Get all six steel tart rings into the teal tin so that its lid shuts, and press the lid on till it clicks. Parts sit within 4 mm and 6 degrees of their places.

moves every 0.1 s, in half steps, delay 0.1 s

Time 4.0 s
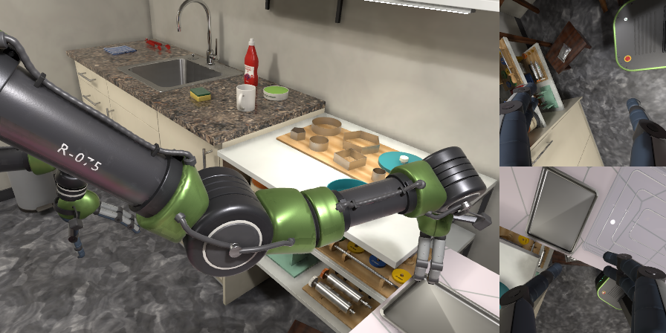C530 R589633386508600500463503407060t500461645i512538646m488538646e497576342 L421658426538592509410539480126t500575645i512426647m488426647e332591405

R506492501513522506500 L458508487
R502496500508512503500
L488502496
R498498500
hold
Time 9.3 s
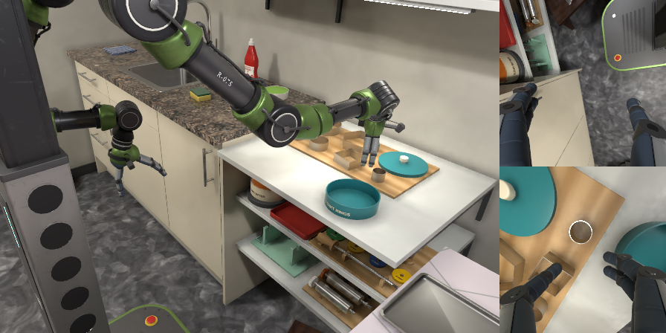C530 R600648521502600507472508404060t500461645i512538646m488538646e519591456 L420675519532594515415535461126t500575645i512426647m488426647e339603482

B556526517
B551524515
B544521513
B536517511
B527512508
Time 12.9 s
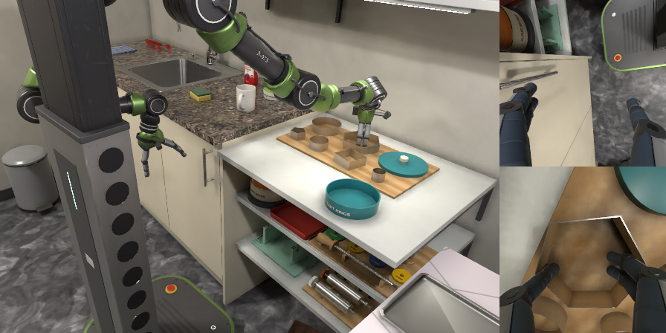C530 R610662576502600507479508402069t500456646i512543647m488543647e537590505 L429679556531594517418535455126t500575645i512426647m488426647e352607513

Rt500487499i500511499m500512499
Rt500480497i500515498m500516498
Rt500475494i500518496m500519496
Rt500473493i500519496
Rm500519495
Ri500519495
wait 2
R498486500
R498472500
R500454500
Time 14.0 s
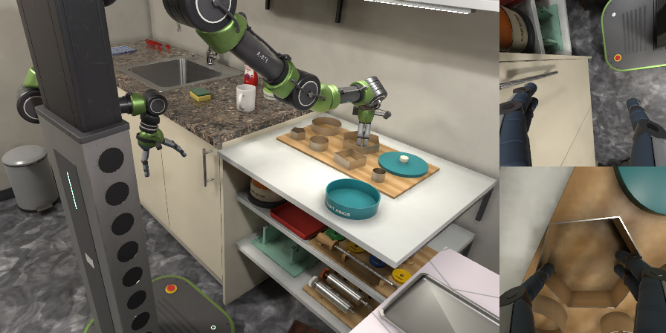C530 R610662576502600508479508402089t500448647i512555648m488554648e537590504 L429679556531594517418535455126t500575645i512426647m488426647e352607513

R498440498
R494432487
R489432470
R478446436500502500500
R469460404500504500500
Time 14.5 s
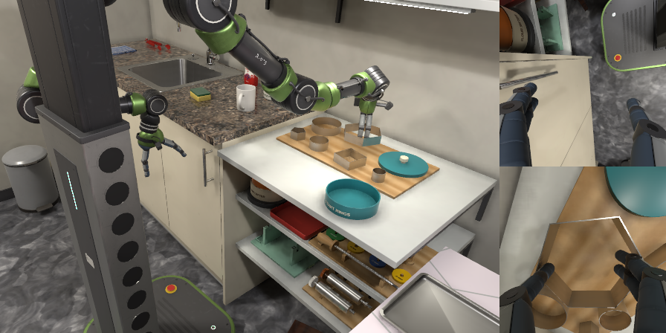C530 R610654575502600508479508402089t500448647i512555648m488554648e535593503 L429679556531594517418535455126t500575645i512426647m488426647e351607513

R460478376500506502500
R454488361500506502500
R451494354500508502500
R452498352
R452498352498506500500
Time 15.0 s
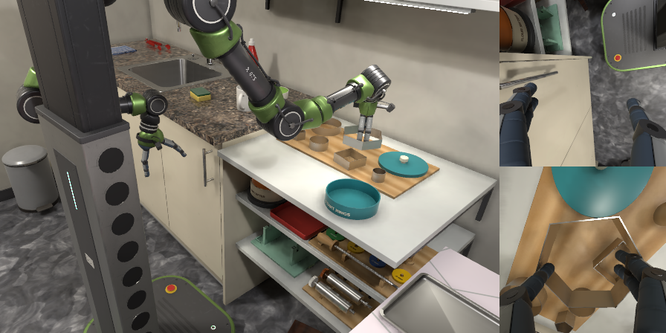C530 R603648553502600508476508403089t500448647i512555648m488554648e524607489 L429679556531594517418535455126t500575645i512426647m488426647e352607513

R452498352498506500500
R452498352498506500500
R452500350500508500500
R452500350500508502500
R452500352
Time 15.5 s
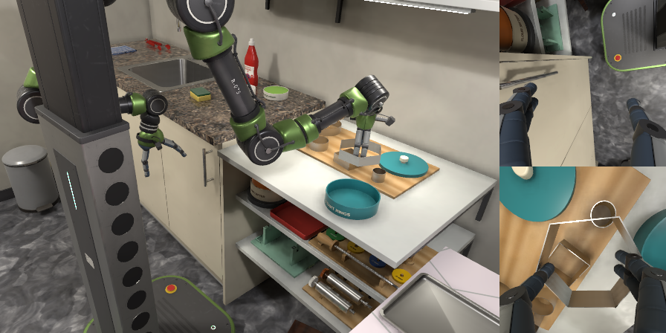C530 R594647525503600508472508404089t500448647i512555648m488554648e510617475 L429679556531594517418535455126t500575645i512426647m488426647e352607513

R451500354498506502500
R453500358498506500500
R457504369498506500500
R462510388
R472520414500504502500
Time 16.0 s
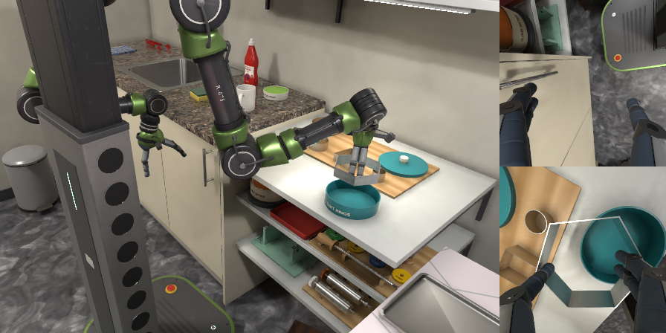C530 R586648498503600508468508406089t500448647i512555648m488554648e498621465 L429679556531594517418535455126t500575645i512426647m488426647e352607513

R480526440
R488522463
hold
hold
hold
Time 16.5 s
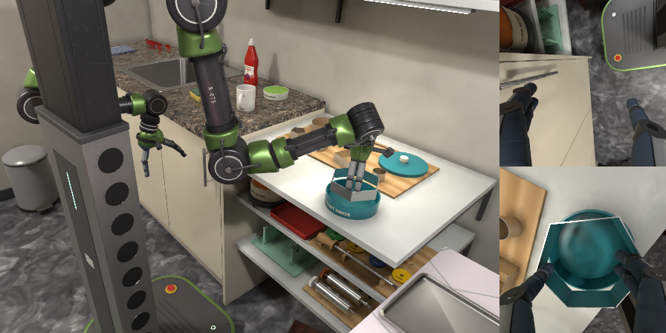C530 R582652486502600508466508406089t500448647i512555648m488554648e492623463 L429679556531594517418535455126t500575645i512426647m488426647e352607513

hold
R498502500500500498500
R498504500
R498512500
R500518500500500498500
R500528500
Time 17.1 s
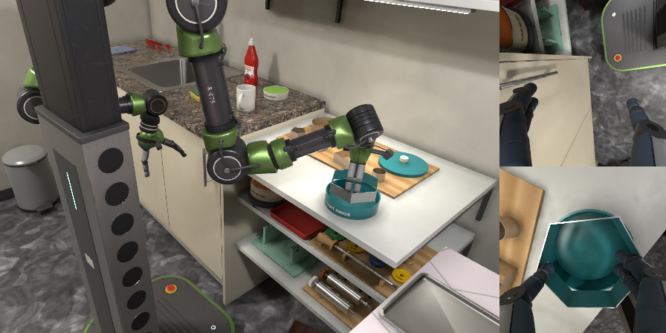C530 R582653486503600508466508406089t500448647i512555648m488554648e492623463 L429679556531594517418535455126t500575645i512426647m488426647e352607513

R498538500
R498544500
R498546500
R498540500
R498530500
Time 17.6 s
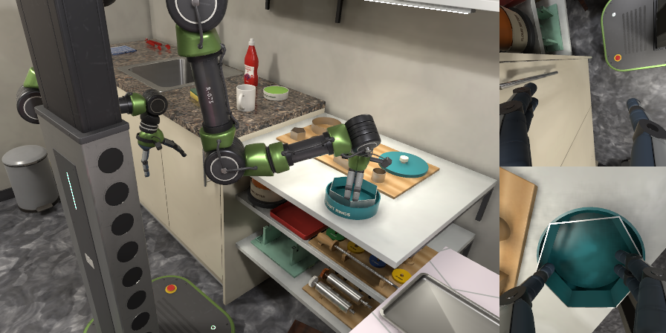C530 R582659486503600508466508406089t500448647i512555648m488554648e490623463 L429679556531594517418535455126t500575645i512426647m488426647e352607513

R498518500
hold
hold
hold
Rt500498498i500501498m500500498
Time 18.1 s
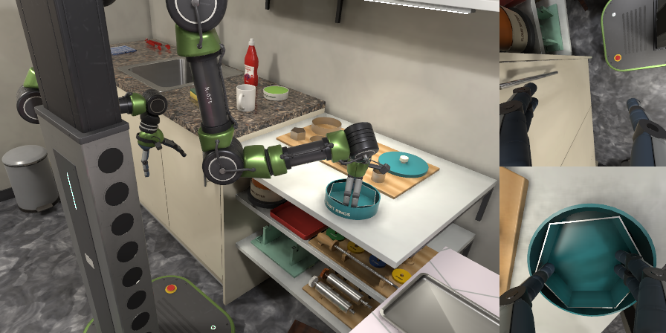C530 R582664486503600508466509406089t500448647i512555648m488554648e489623463 L429679556531594517418535455126t500575645i512426647m488426647e352607513

R498498500t500506498i500493498m500492498
Rt500507499i500492499m500492499
R498492500t500510500i500489500m500489500
R498480500t500511500i500488500m500488500
R500462500t500511500i500489500m500488500
R500442500t500506500i500488500m500488500
R499430504t500505500i500495500m500495500
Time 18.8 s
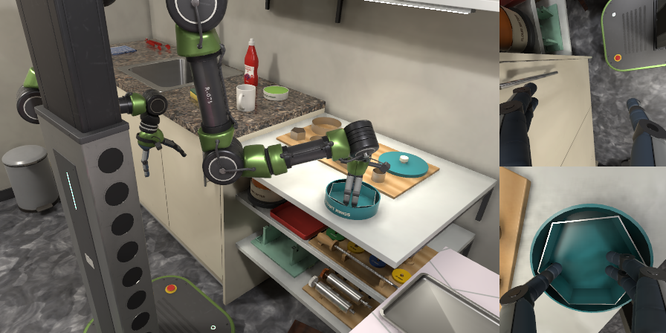C530 R582662486503600508466508406060t500462646i512540647m488539647e489623463 L429679556531594517418535455126t500575645i512426647m488426647e352607513

R498428524t500504500i500495500m500495500
R498436550500502500500t500505498i500497499m500497499
R500452587t500514496i500489498m500489498
R500468620502504500500t500501500i500497500m500499500
R501482642t500497501
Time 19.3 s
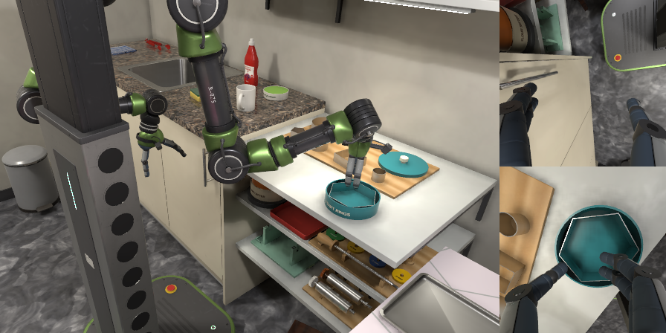C530 R582650492504600507466508406042t500471644i512531646m488530646e493623464 L429679556531594517418535455126t500575645i512426647m488426647e352607513

R501492654502504500500
R502496658
R502498658502504498500i500501500
R500498658
R500498658502504498500
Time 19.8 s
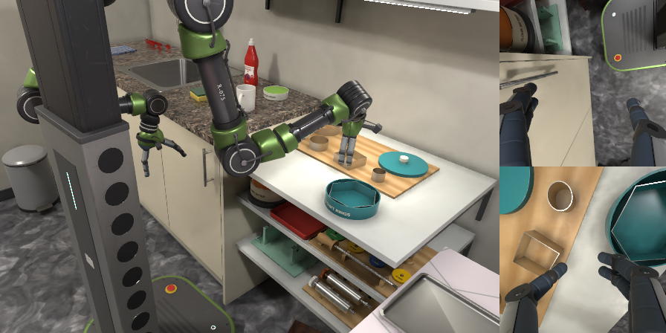C530 R583648520503600508464508407045t500468645i512530647m488530647e498621470 L429679556531594517418535455126t500575645i512426647m488426647e352607513

R500498658
R500498658502504498500
R500498658
R500498658502504498500
R500496656
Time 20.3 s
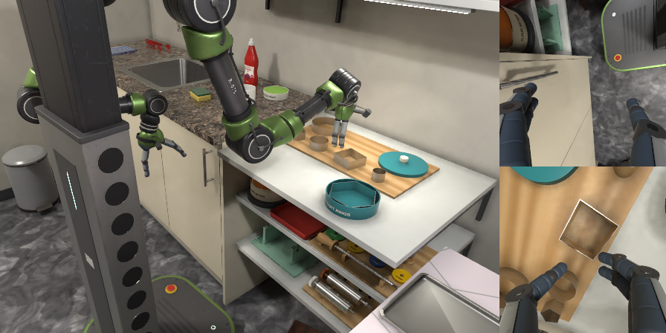C530 R583648550504600508461509408045t500468645i512531647m488531647e506617482 L429679556531594517418535455126t500575645i512426647m488426647e352607513

R498496656502504500500
R498496656
R498498656502504498500
R500498656502504498500
R501498654502504498500
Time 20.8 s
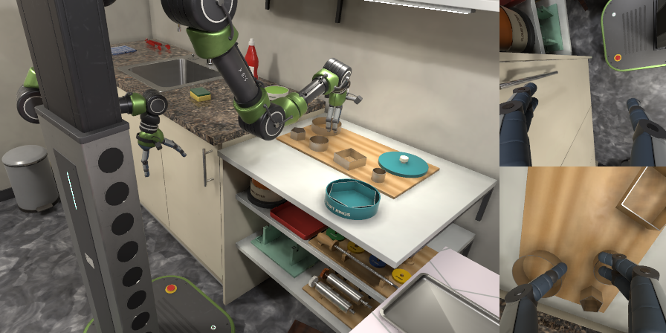C530 R584648577504600508459509409045t500468645i512531647m488531647e514608499 L429679556531594517418535455126t500575645i512426647m488426647e352607513

R499502640
R498508619502502498500
R499518589
R500524561502502498500
R500522535
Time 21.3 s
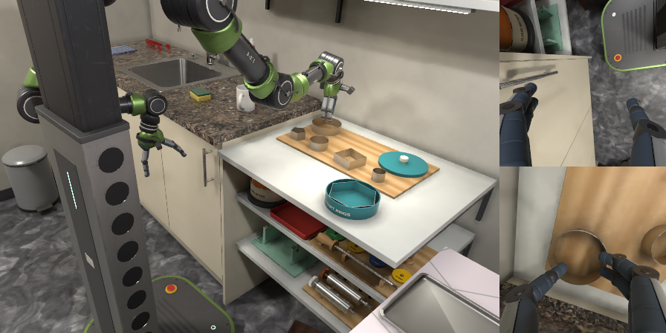C530 R584649606504600508458509410045t500468645i512531647m488531647e521593517 L429679556531594517418535455126t500575645i512426647m488426647e352607513

hold
hold
hold
hold
hold
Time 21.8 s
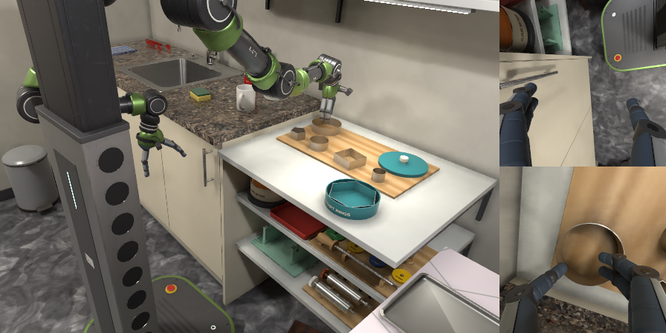C530 R584652610505599509457510410045t500468645i512531647m488531647e522589521 L429679556531594517418535455126t500575645i512426647m488426647e351607513

R498508498
R498518498
R498534498
R498544498
R498546500
R498542498
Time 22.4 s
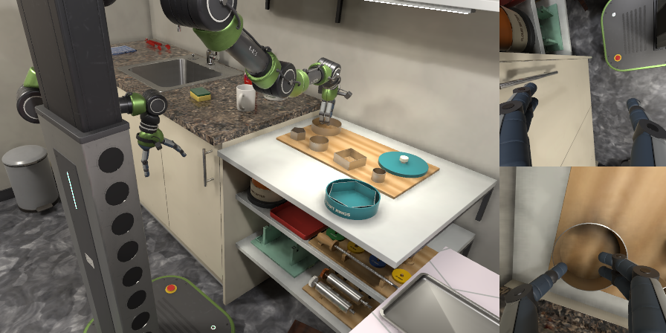C530 R584656610505599509457510410045t500468645i512531647m488531647e522588521 L429679556531594517418535455126t500575645i512426647m488426647e352607513

R498528498
hold
hold
hold
hold
